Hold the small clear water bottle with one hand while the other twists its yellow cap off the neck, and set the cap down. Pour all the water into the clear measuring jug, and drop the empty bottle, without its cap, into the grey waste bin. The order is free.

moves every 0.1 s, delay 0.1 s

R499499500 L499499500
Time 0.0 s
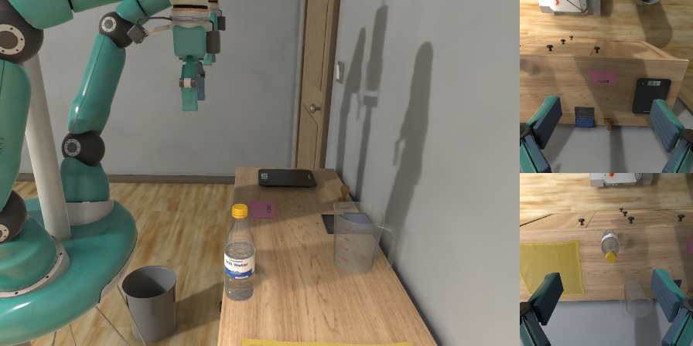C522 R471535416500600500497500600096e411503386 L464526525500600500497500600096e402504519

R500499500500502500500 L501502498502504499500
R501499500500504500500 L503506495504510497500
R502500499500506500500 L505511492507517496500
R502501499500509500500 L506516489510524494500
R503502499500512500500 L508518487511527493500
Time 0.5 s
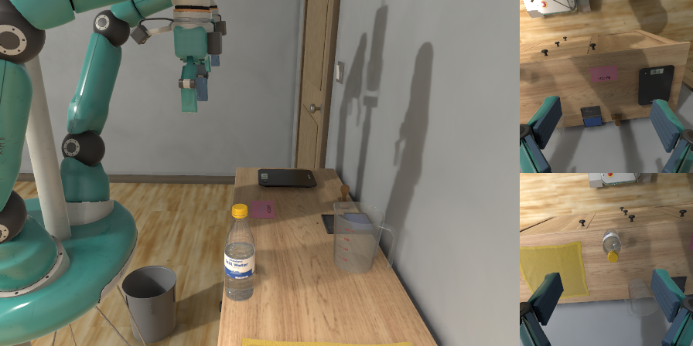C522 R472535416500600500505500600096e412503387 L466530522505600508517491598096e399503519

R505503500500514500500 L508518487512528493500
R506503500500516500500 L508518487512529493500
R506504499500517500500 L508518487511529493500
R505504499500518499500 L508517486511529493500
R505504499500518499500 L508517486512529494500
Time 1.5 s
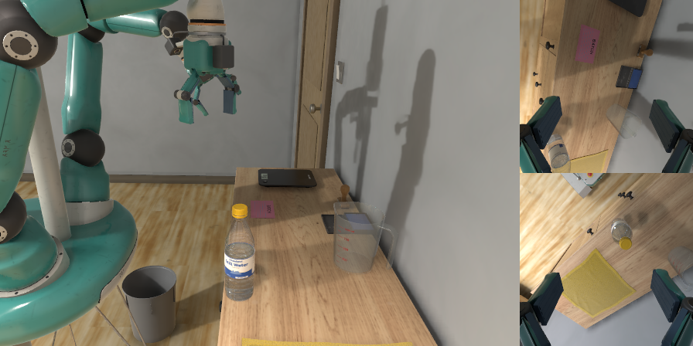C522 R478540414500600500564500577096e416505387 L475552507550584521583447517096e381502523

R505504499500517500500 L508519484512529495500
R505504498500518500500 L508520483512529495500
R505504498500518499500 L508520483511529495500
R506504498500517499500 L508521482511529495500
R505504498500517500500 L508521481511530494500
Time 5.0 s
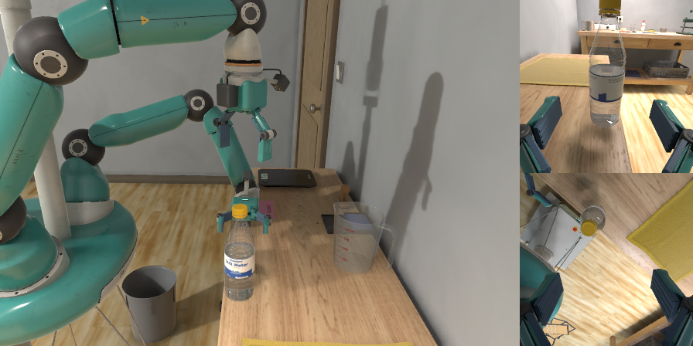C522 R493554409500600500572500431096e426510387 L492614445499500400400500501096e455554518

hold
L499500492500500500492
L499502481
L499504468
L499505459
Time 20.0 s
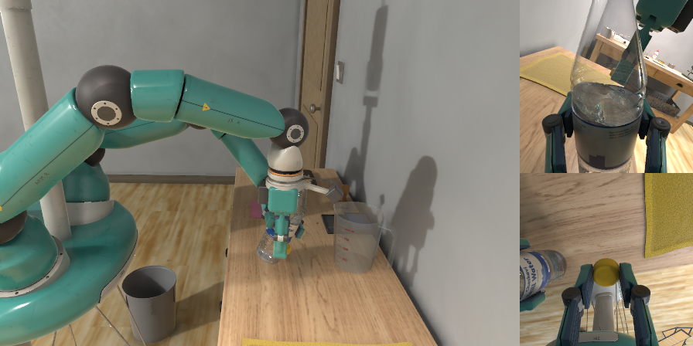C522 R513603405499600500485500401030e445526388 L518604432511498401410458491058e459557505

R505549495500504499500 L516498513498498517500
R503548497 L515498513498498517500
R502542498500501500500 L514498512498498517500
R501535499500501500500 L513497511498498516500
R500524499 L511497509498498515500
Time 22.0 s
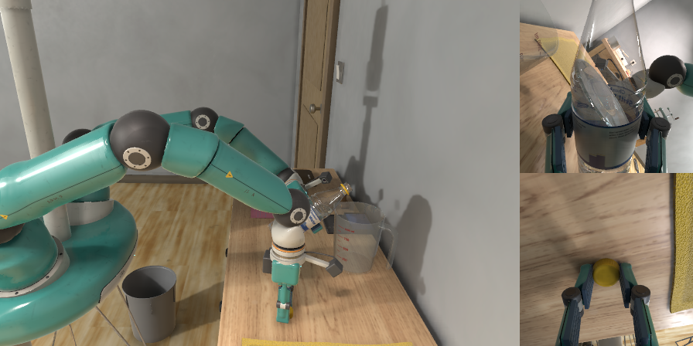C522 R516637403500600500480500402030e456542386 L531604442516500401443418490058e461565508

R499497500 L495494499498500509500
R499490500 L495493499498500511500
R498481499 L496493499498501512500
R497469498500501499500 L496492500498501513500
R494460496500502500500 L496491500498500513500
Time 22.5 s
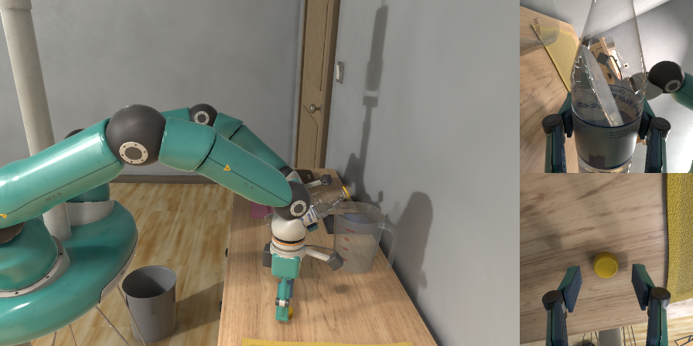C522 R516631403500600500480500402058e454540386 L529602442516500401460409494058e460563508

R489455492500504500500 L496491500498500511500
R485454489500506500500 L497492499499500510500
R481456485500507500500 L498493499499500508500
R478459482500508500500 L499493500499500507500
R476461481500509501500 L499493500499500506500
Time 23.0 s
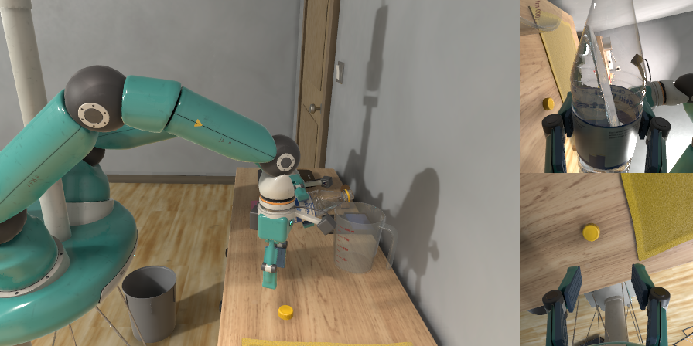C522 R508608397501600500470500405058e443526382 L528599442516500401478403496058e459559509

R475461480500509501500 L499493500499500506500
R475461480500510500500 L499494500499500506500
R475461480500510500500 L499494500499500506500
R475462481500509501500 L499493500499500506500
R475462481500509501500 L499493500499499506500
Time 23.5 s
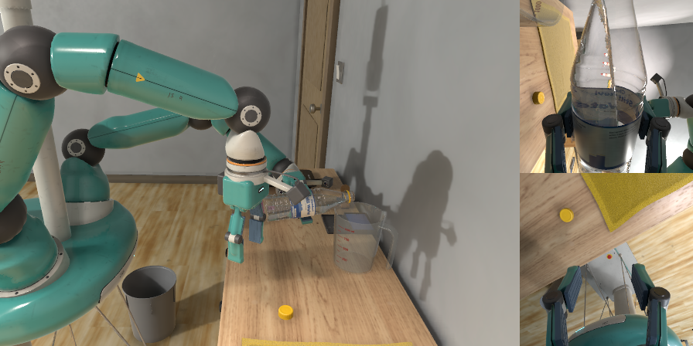C522 R495587386501600500453500412058e427513375 L528596442516500401490401498058e459558509

R475461480500509501500 L500494500499499506500
R475461480500509500500 L500494500499500506500
R475462480500510500500 L500493500499501506500
R475462480500510501500 L500493500499500506500
R475461480499509501500 L500493500499500506500
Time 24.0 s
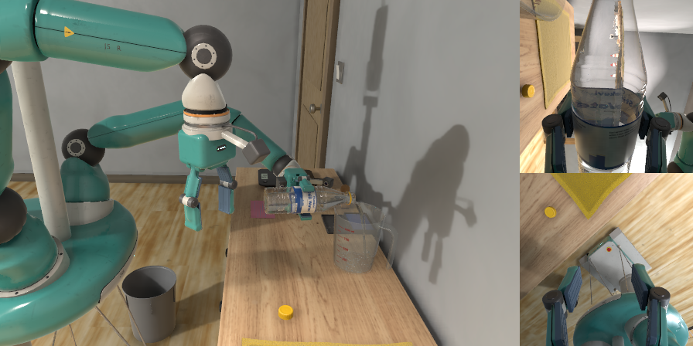C522 R481566375501600500437501422058e410507370 L529594442516500401502400500058e458557509

R476462481499509500500 L500492501499500506500
R478466483500508500500 L501492501499500506500
R481471485500507501500 L501493500499500506500
R486478489500505501500 L501493500499500506500
R491486493500503500500 L502493501499500506500
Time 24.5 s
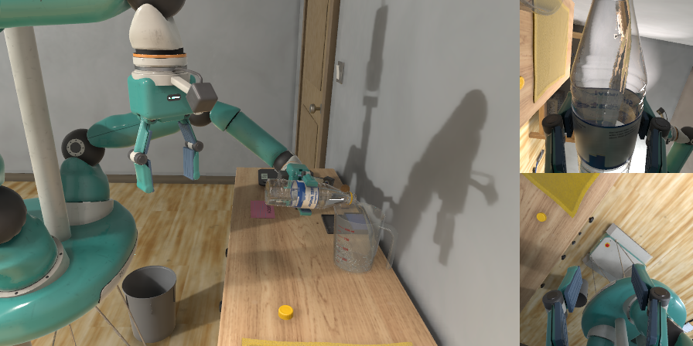C522 R470548366500600500426500432058e399504368 L530591442516500401514401502058e458555508

R495492496500502500500 L502493501499500506500
L501493500499500506500
R499499500 L502493500499500505500
L502493501499500505500
L502494501499500506500
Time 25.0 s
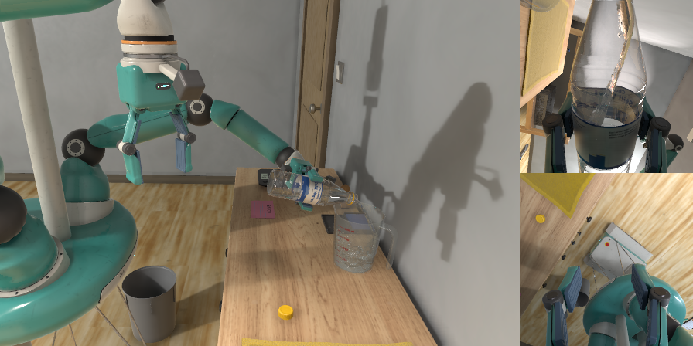C522 R468545364500600500425500434058e398504368 L531588442516500401525403504058e458555508

L502493500499499506500
L503493500499500507500
L503492501499500507500
L504492501499500508500
L505491501498500508500
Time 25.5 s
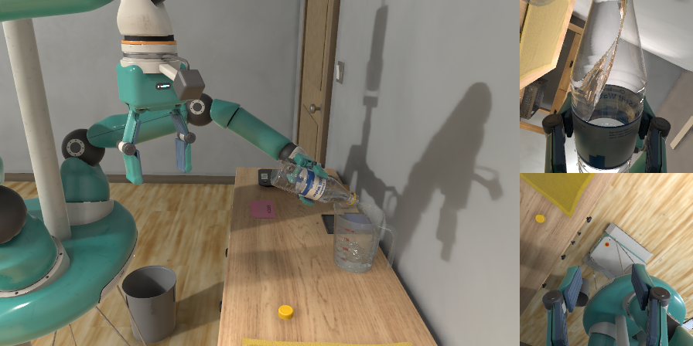C522 R468545364500600500425500434058e398504368 L533584443516500401538408506058e458555508

L505491500498500508500
L505491501498500509500
L505490501499500509500
L505491501499500508500
L504493501499500507500
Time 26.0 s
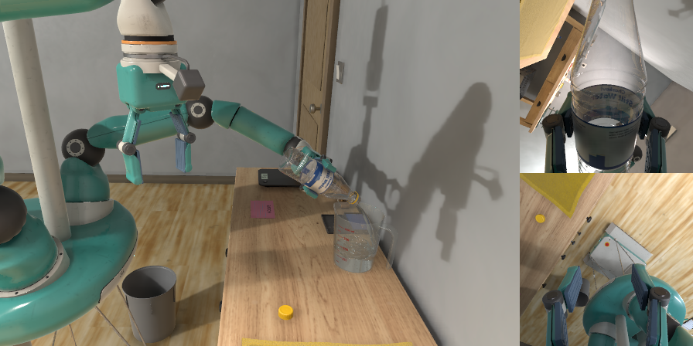C522 R468545364500600500425500434058e398504368 L536580443516500401553415508058e459557506

L503495500499500505500
hold
L500498500
hold
hold
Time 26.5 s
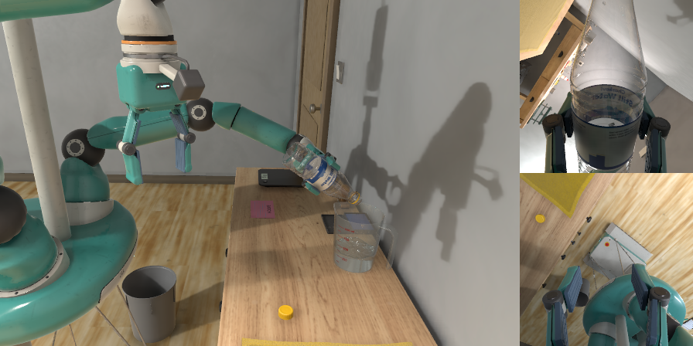C522 R468545364500600500425500434058e398504368 L537579443516500401558419509058e459558506

hold
hold
hold
hold
hold
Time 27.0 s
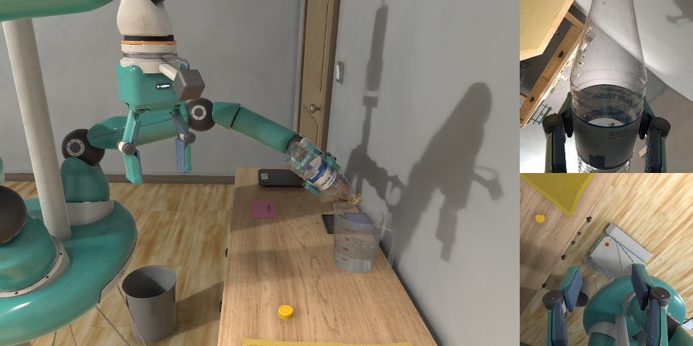C522 R468545364500600500425500434058e398504368 L537579443516500401558419509058e459558506

hold
hold
hold
hold
hold
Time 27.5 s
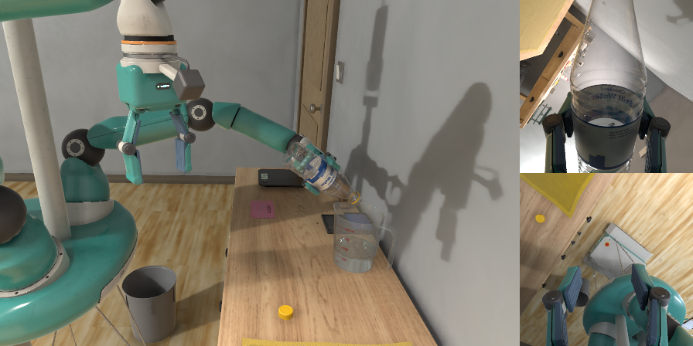C522 R468545364500600500425500434058e398504368 L537579443516500401558419509058e459558506

hold
hold
hold
hold
hold
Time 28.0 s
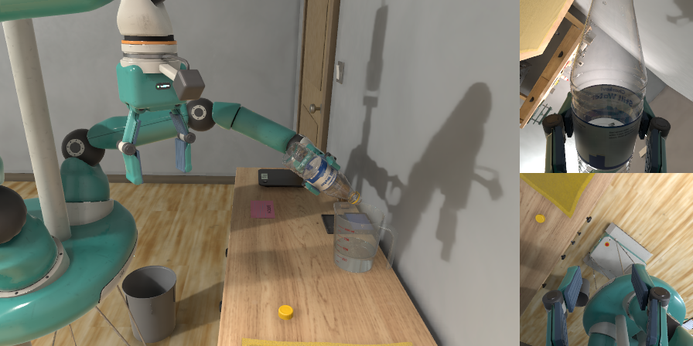C522 R468545364500600500425500434058e398504368 L537579443516500401558419509058e459558506

hold
hold
hold
hold
hold
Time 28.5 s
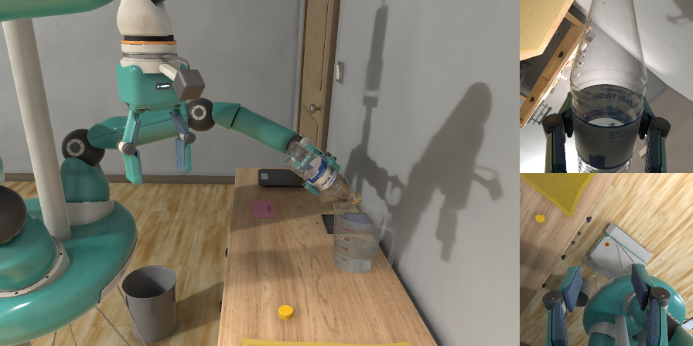C522 R468545364500600500425500434058e398504368 L537579443516500401558419509058e459558506

hold
L499498500501500494500
L499498500502500487500
L500498502503499479500
L500498505505499473500
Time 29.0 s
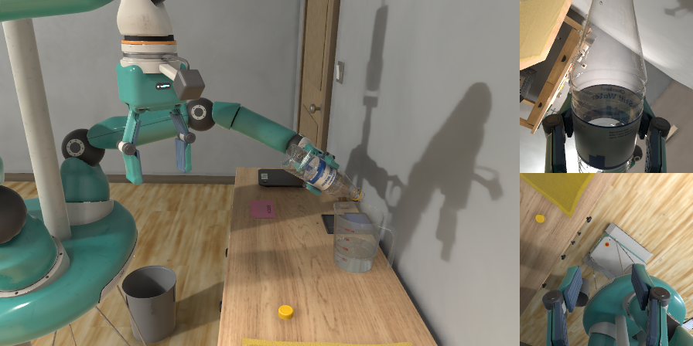C522 R468545364500600500425500434058e398504368 L537579443516500401546411507058e459558506

L500498512506498471500
L501497521506497470500
L502496538507495473500
L502496553507492477500
L500497561506491484500
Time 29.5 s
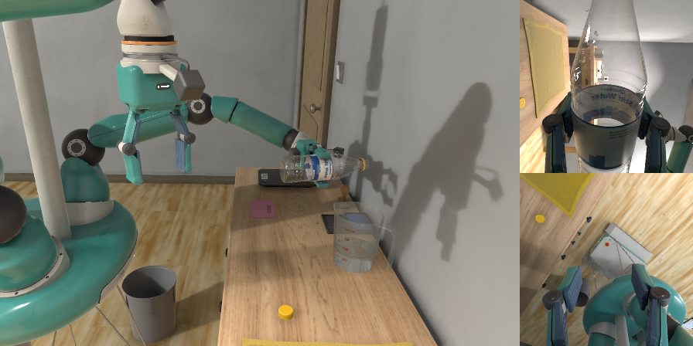C522 R468545364500600500425500434058e398504368 L539578457523502403494400497058e457555512

L497497564505491490500
L494498564505490494500
L491500563505490495500
L488502563506490495500
L486503562506490495500
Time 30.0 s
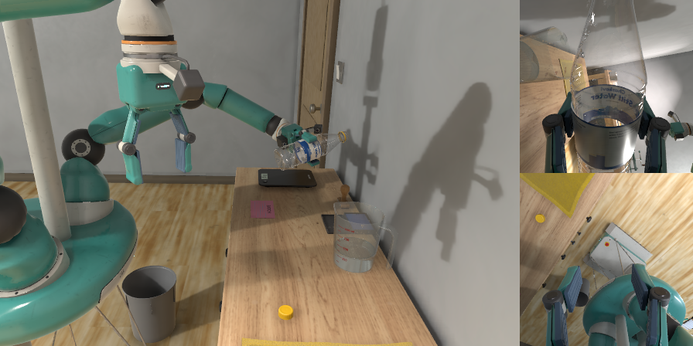C522 R468545364500600500425500434058e398504368 L536578492542506409479403484058e448547530

L483504561506490495500
L481505560507490495500
L478506560508490496500
L475508558508490496500
L473509557508490496500
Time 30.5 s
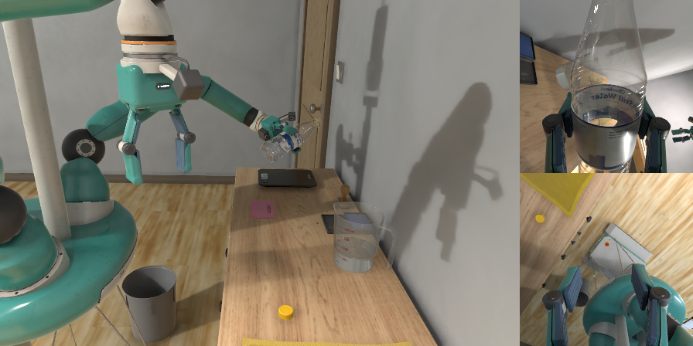C522 R468545364500600500425500434058e398504368 L526581526560512421475409467058e434542544

L471511556509490497500
L469512554509491497500
L467514552510491497500
L465515551510491498500
L464517550510491498500
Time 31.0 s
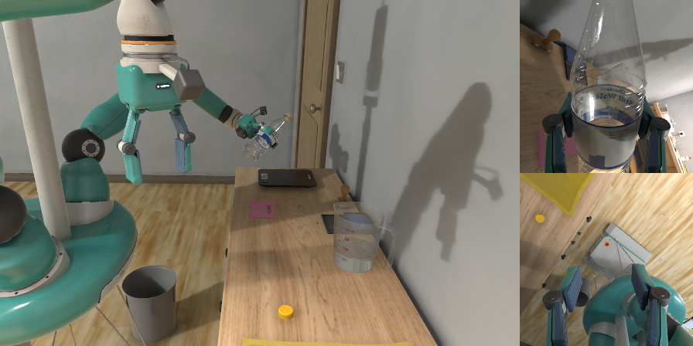C522 R468545364500600500425500434058e398504368 L509589557574521436477418447058e420539554

L462519548511492499500
L461520546511492500500
L460521544511492500500
L459523542511493500500
L457525540510493500500
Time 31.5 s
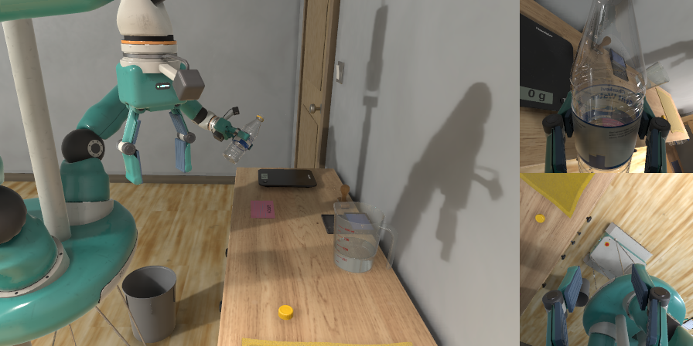C522 R468545364500600500425500434058e398504368 L487601583583530454486431429058e407539562

L456527539510493501500
L456528536511494501500
L455529534511495502500
L454531532510495502500
L453533529510495502500
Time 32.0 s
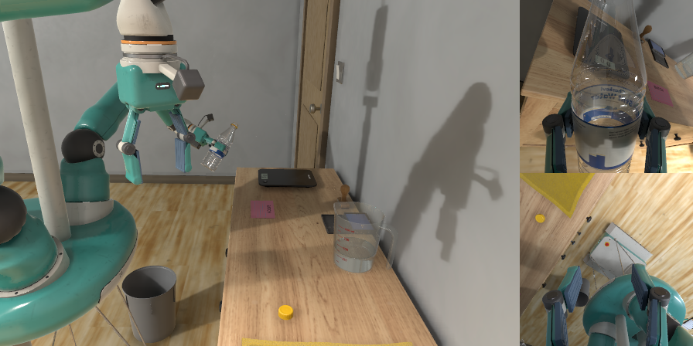C522 R468545364500600500425500434058e398504368 L463617604587539471496447415058e395545569

L453535526510496503500
L453536523509496503500
L453537520509497503500
L453538518509497503500
L453540515509497503500
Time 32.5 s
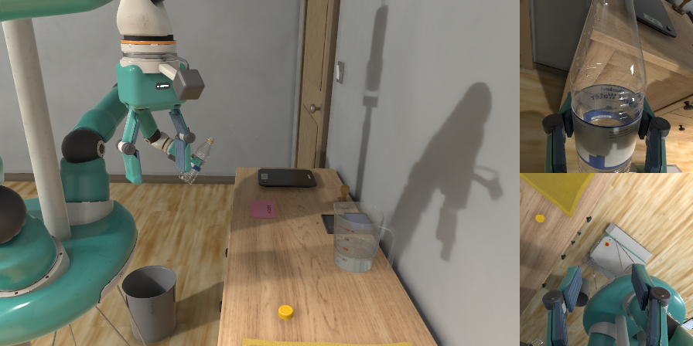C522 R468545364500600500425500434058e398504368 L436638617587547485504463407058e383557575

L454542511508498504500
R500499500 L455544507507499504500
L455545504507499503500
L456546500508499503500
L458547496507499503500
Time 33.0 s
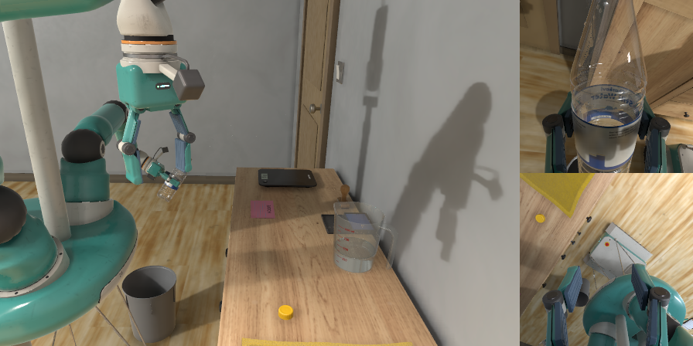C522 R468545364500600500425500434058e398504368 L411662622584554495508478403058e371575578

L460548492507500503500
L462549488507501504500
L466550484506501503500
L469550480505501503500
L472550476505501503500
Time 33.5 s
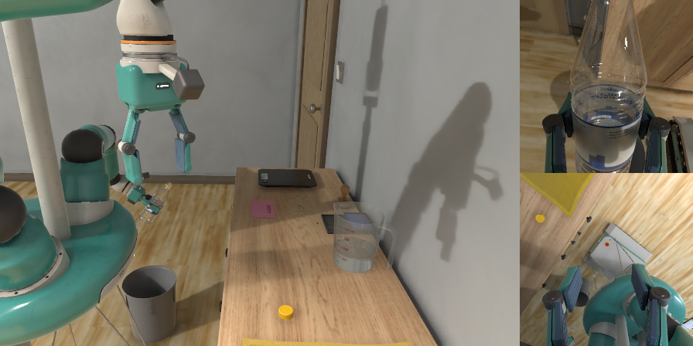C522 R468545364500600500425500434058e398504368 L390690615581558500507490401058e359597575

L477549473505502502500
L484543474505502501500
L490534477504502501500
L494524482502502502500
L497517487501502501500
